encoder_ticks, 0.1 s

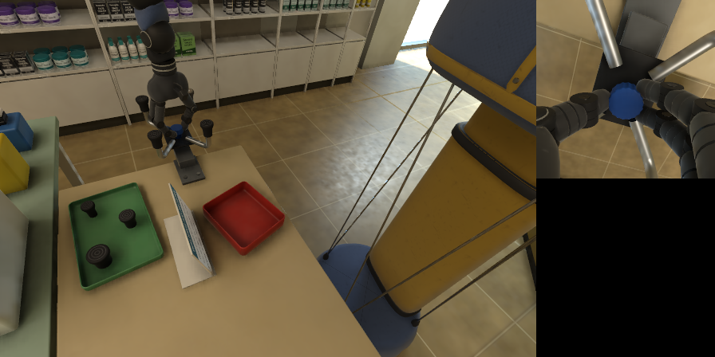R joints 73 52 -94 93 -73 -12 104, 741 -393 950, 0 0 -100, 90 44 0, 24, tips 0 -26 175, 15 20 177, -15 21 177. Torso joints 947. Base. Camera 702 333 1457, -25 -65 -72, -96 28 8
2882,2638,976,3109,1215,1915,3231,24,0,-26,175,15,20,177,-15,21,177,947,0,0,2048

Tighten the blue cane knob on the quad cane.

2870,2638,995,3107,1206,1910,3362,9,0,3,163,15,-2,168,-15,-1,168,947,0,0,2048
